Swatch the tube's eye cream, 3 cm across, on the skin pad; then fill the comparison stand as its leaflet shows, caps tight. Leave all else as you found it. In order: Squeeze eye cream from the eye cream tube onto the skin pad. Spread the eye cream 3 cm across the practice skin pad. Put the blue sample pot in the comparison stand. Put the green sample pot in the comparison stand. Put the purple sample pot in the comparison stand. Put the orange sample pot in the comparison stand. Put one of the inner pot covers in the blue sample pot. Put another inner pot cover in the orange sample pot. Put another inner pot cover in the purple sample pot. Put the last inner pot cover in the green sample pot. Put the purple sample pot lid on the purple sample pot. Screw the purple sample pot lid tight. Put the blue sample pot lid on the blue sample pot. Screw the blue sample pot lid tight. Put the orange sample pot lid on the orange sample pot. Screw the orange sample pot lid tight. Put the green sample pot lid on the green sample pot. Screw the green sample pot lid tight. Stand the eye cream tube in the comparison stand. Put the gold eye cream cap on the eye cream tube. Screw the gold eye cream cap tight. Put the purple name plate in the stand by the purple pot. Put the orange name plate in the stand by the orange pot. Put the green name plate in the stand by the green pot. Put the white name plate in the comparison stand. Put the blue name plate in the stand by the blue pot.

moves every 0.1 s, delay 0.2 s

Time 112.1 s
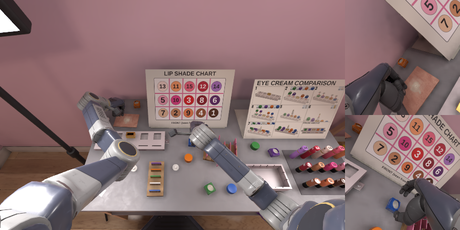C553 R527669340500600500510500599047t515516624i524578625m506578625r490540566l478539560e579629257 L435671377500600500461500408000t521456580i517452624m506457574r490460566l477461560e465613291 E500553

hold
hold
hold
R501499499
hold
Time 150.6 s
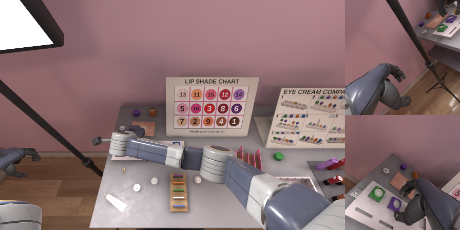C553 R460665335500600500501500600045t515517624i524577625m506577625r490541563l478540556e538613290 L364656301500600500480500402045t515483624i524423626m506423625r490459566l479461559e401608214 E500553

R511458509r500500502
R514467512r500500502l500500502e508490512
R516479515
R515490514
R511496510l501499501
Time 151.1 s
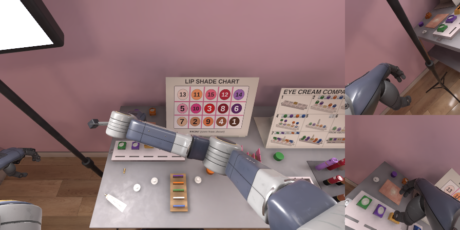C553 R465645340500600500501500600045t515517624i523577625m506577625r490541566l478540559e542609295 L364656301500600500480500402045t515483624i524423626m506423625r490459566l479461559e401608214 E500553

R506499504
hold
hold
R501499499
hold
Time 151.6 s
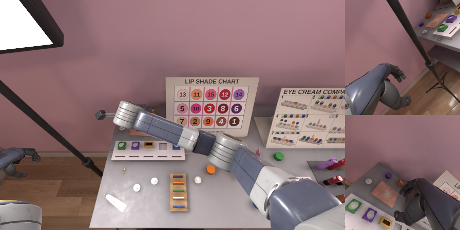C553 R469644344500600500501500600045t515517624i523577625m506577625r490541566l479539560e543609296 L364656301500600500480500402045t515483624i524423626m506423625r490459566l479461559e401608214 E500553

hold
L502499499
hold
L502499499
hold
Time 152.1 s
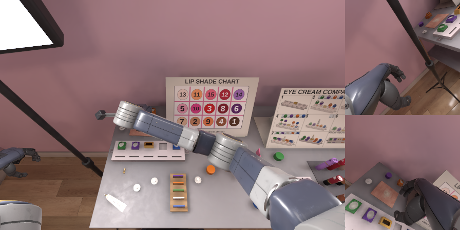C553 R469644344500600500501500600045t515517624i523577625m506577625r490541566l479539560e543609296 L364656301500600500480500402045t515483624i524423626m506423625r490459566l479461559e401608214 E500553

hold
hold
B504498500
B515494500
B527489500
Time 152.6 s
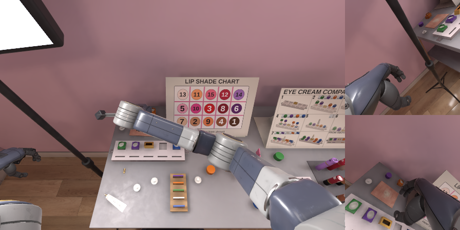C553 R469644344500600500501500600045t515517624i523577625m506577625r490541566l479539560e544609297 L365656301500600500480500402045t515483624i524423626m506423625r490459566l479461559e402608214 E500553

B534486500
B532487499
B521491499
hold
hold
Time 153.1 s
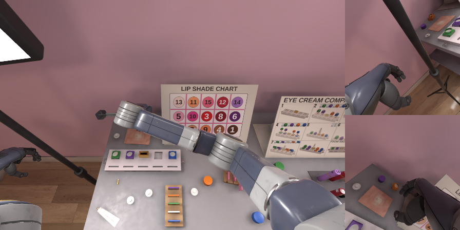C553 R469644344500600499501501600045t515517624i523577625m506577625r490541566l479539560e543609294 L364656300500600500480500402045t515483624i524423626m506423625r490459566l479461559e401608212 E500553

hold
hold
hold
hold
hold
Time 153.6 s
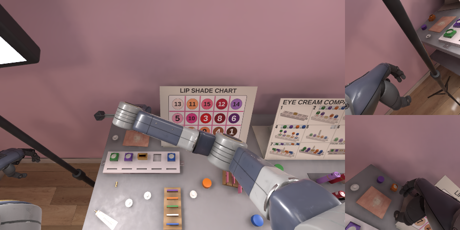C553 R469643345501600501501499600045t515517624i523577625m506577625r490541566l479539560e544609298 L365656302500600501480501402045t515483624i524423626m506423625r490459566l479461559e402608215 E500553

hold
hold
hold
R501501500 L501501500
R502508501e499507500 L502507501e499507501
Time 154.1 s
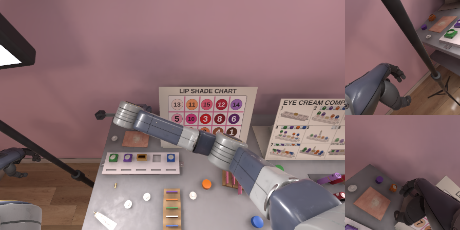C553 R469643344500600500501500600045t515517624i523577625m506577625r490541566l479539560e543609296 L365656301500600500480500402045t515483624i524423626m506423625r490459566l479461559e401608214 E500553

R502516500e499516500 L502515500e499516501
R501522499e500521500 L501521499e500521501
R501524499e500521499 L500524498e501522501
R501521498e500520499 L501522499e500521501
R501519499e499520500 L502519499e499520501
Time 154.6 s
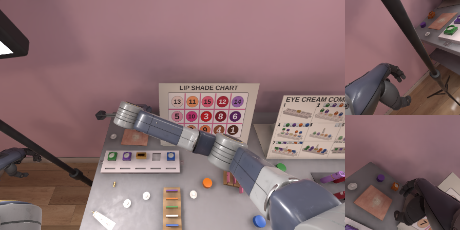C553 R469645344500600500501500600045t515517624i523577625m506577625r490541566l479539560e543610295 L365657301500600500480500402045t515483624i524423626m506423625r490459566l479461559e402610214 E500553

R501517499e499519501 L501516499e498519500
R501511499e499515502 L501510499e498516500
hold
hold
hold
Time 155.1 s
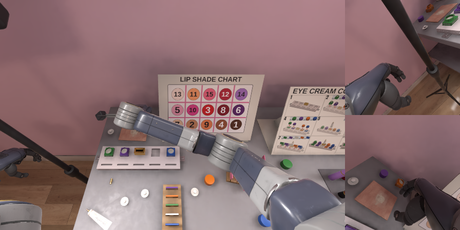C553 R469644344500600500501500600045t515517624i523577625m506577625r490541566l479539560e543609296 L365656301500600500480500402045t515483624i524423626m506423625r490459566l479461559e401608214 E500553

hold
hold
R501502506t500499500i500501500m500501500
R501503513500499500500
R501505521500497500500
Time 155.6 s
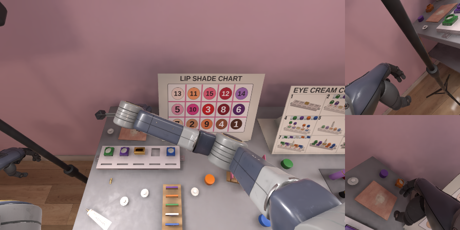C553 R469644345500600500501500600045t515517624i523577625m506577625r490541566l479539560e543609296 L365656301500600500480500402045t515483624i524423626m506423625r490459566l479461559e401608214 E500553

R500508529500496500500
R500510536500495501500
R500510539500494501500
R501509536501494501500
R501507530501495501500
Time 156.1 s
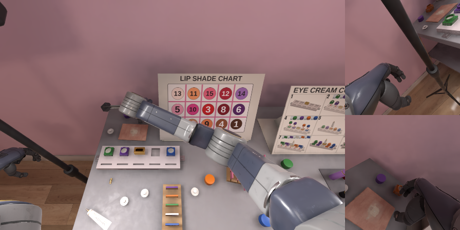C553 R469648360500600499494501600047t515516624i523577625m506578625r490541566l479539560e541604299 L365656301500600500480500402045t515483624i524423626m506423625r490459566l479461559e401608214 E500553

R501505522
R501503514501499500500
R500501506
hold
R501499499
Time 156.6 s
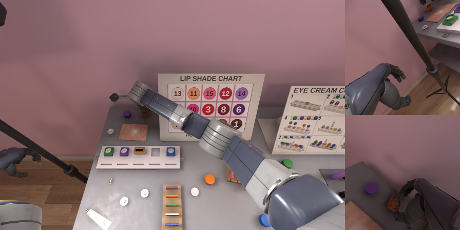C553 R468652374500600499488501599047t515516624i523577625m506578625r490541566l479539560e537599301 L365656301500600500480500402045t515483624i524423626m506423625r490459566l479461559e401608213 E500553

hold
hold
hold
R501505499
R502510499500499500500
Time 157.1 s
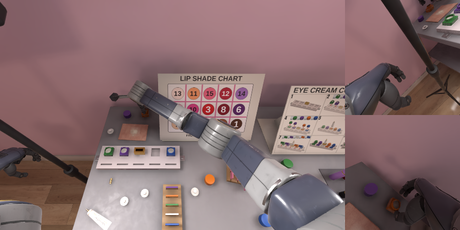C553 R468652374500600500488500599047t515516624i523577625m506578625r490541566l479539560e537599301 L365656301500600500480500402045t515483624i524423626m506423625r490459566l479461559e401608214 E500553

R502514499
R501516499t500501500
R501514498t501505500i500498500m500497500r500500499l500500499
R501510498t500502500m500498500r500499500l500501500
R501505499t501505500i500497500m500497500r500500499l500500499
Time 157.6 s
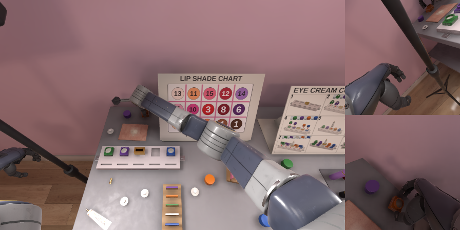C553 R468659374500600500487500599046t515516624i523577625m506578625r490541566l479539560e535601300 L365656301500600500480500402045t515483624i524423626m506423625r490459566l479461559e401608214 E500553

Rt500499500i500499500m500499500r500500501l500500501
Rt500499500m501500500
Rt500503500i500496500m500496500
Ri500495500m500495500
Rt500505500i500495500m500495500r500500499l500500499
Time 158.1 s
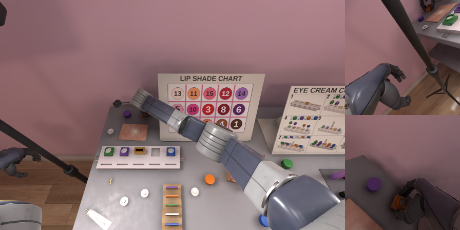C553 R468661374500600500487500599041t515519624i523575625m507575625r490540567l478539560e535601300 L365656301500600500480500402045t515483624i524423626m506423625r490459566l479461559e401608214 E500553

Rt500504500i500495500m500495500
Rt500501500i500499500m500499500
Rt500506499i500497499m500497499r500500499
Rt501512497i500496499m500495498r500500497l501500497
Rt501515496i499494498m500493497
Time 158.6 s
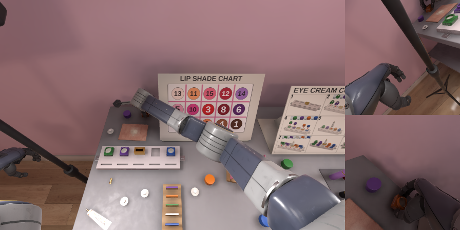C553 R468661374500600500487500599034t515521625i524570626m506570626r490540566l478539559e535601300 L365656301500600500480500402045t515483624i524423626m506423625r490459566l479461559e401608214 E500553

Rt501514497r500500497
Rt501514497i499492499m499492498r500500497l501501497
hold
Rr500500497
Rr500501497l500500498
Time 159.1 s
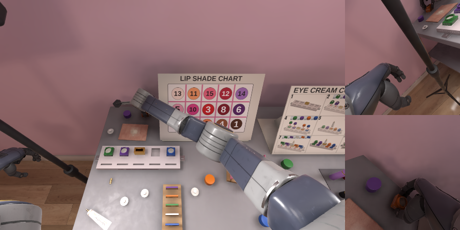C553 R469661374500600500487500599031t515523624i523570625m506569625r490540561l479540555e535601299 L365656301500600500480500402045t515483624i524423626m506423625r490459566l479461559e401608214 E500553

hold
R501497499
R501493499t501515497r500501498l500501498
R501485499e504495505
R499477498
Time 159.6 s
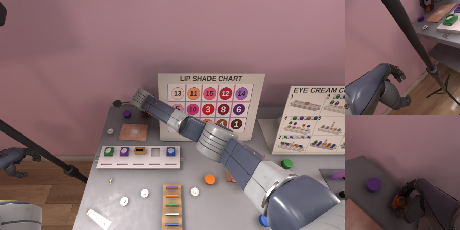C553 R469660374500600500487500599031t515523624i523569626m506569626r490541558l479540553e535601300 L365656301500600500480500402045t515483624i524423626m506423625r490459566l479461559e401608214 E500553

R490471493500501500500r499501499l500501499
R479469488
R467478482500501500500
R460489478500502500500
R460496472
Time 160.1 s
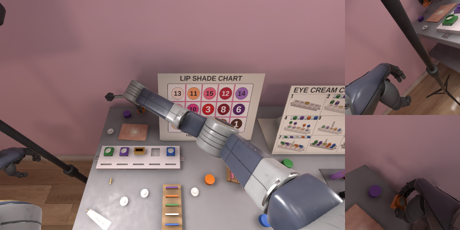C553 R462647370500600500488500599031t515523624i523569626m506569626r490542556l478542551e530596301 L365656301500600500480500402045t515483624i524423626m506423625r490459566l479461559e401608213 E500553

R465498466500501500500
R480499458500502500500
R495499452500502500500e507516494
R510499452500502500500e519521497
R521499455500502500500e526525496
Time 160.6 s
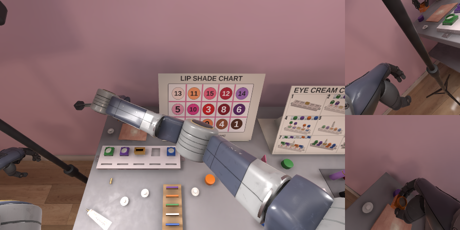C553 R445646352500600500492500600031t515523624i523569626m506569626r490542556l478542551e523597296 L365656301500600500480500402045t515483624i524423626m506423625r490459566l479461559e402608214 E500553

R531500460500502500500e531526495
R538500465499502500500
R544500471499502500500
R547501476
R548501480499502499500e538521487
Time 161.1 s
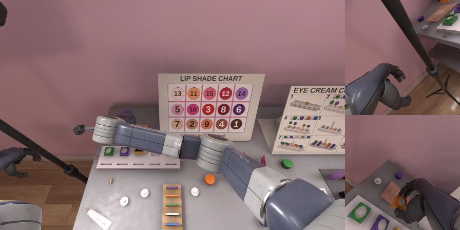C553 R459646330499600500495500600031t515523624i523569626m506569626r490542556l478542551e540612293 L365656301500600500480500402045t515483624i524423626m506423625r490459566l479461559e402608214 E500553

R547503482e536519484
R541507485500501499500e532518481
R533510488
R520512493
R508512496
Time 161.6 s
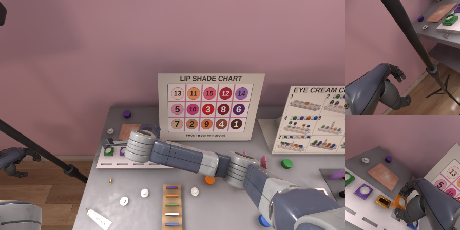C553 R482648321499600501498499600031t515523624i523569626m506569626r490542556l478542551e559622283 L365656301500600500480500402045t515483624i524423626m506423625r490459566l479461559e401608214 E500553

R503508498
hold
R501500500500501500500
R501499499 L501499499
hold
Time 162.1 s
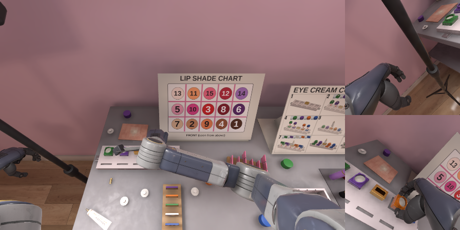C553 R486652319500600500498500600031t515523624i523569626m506569626r490542556l478542551e561624280 L365656301500600500480500402045t515483624i524423626m506423625r490459566l479461559e401608214 E500553

hold
R501502499t500514497i499493498r500501499
R501504499
R501505499
R501505499
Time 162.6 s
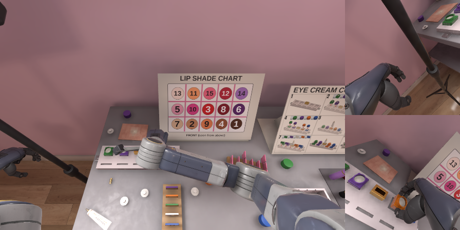C553 R486653319500600500499500600031t515523624i523569626m506569626r490543556l478542551e561624279 L365656301500600500480500402045t515483624i524423626m506423625r490459566l479461559e401608214 E500553

R501505499
R501504499
R501504500
R501505500
R501505499
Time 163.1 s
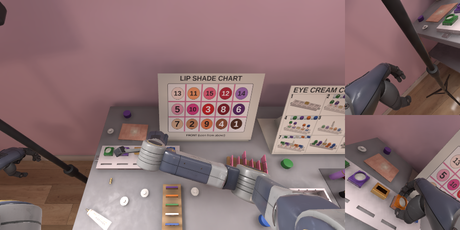C553 R486655319500600500499500600031t515523624i523569625m506569626r490543556l478542551e561625278 L365656301500600500480500402045t515483624i524423626m506423625r490459566l479461559e401608214 E500553

R501505499
R501505499
hold
hold
hold
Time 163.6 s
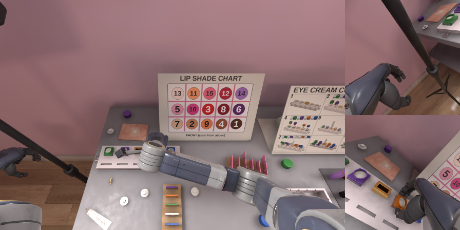C553 R486658319500600500499500600031t515523624i523569625m506569626r490543556l478542551e561626277 L365656301500600500480500402045t515483624i524423626m506423625r490459566l479461559e401608214 E500553

hold
Rt500509498i500495499m500495498
R501500499500499500500t500502500i500499500m500499500
Rt500499500i500501500m500501500
R501499499500501500500t500498500i500503500m500503500
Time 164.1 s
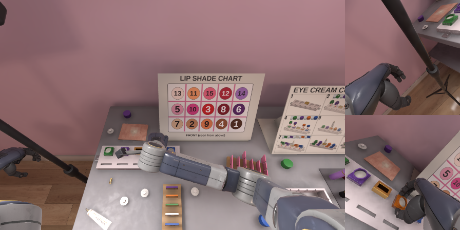C553 R486658319500600500499500600032t515523624i523569625m506569625r490543556l478542551e562626277 L365656301500600500480500402045t515483624i524423626m506423625r490459566l479461559e401608214 E500553

R501498499t500497500i500504500m500504500
R501495499t500495500i500506500m500506500r500499501l500500501
R501491499t500496500m500505500r500498504l500499504
R500488499l501497504
R500488499r500499507l500499504
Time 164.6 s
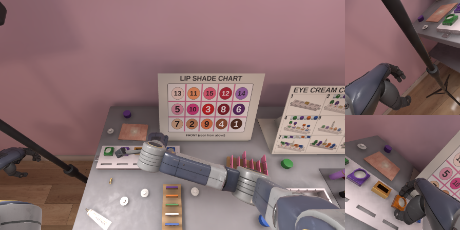C553 R486657319500600500499500600042t515518624i523575626m506575626r490542556l478542551e561625277 L365656301500600500480500402045t515483624i524423626m506423625r490459566l479461559e401608214 E500553

R501490499r500499505l500500502e499495507
R501492499r500500504l500500502
R501493500r500500502l501500502
R501496499r500500502
Rl500500502
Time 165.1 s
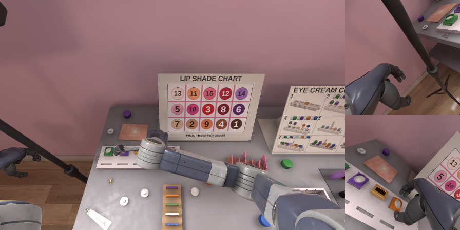C553 R486652319500600500499500600046t515516624i523577626m506577626r490541564l478540556e560624280 L365656301500600500480500402045t515483624i524423626m506423625r490459566l479461559e401608214 E500553

Rl500500502
Rr500500501
hold
Rl501499501
Ri500502500m500499499
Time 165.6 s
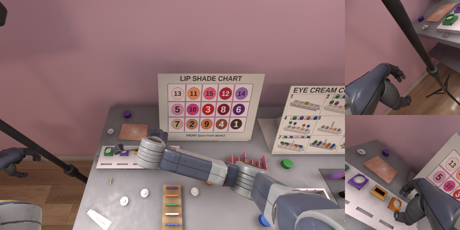C553 R486651319500600500499500600046t515516624i523577626m506577626r490540566l478540559e560624280 L365656301500600500480500402045t515483624i524423626m506423625r490459566l479461559e401608214 E500553

Rt500494501i499509501m499490495
Rt500483501i496518501m499477480
Rt500477500i493524499m500470462
Rt500478498m501478458
Ri495511497m501490470
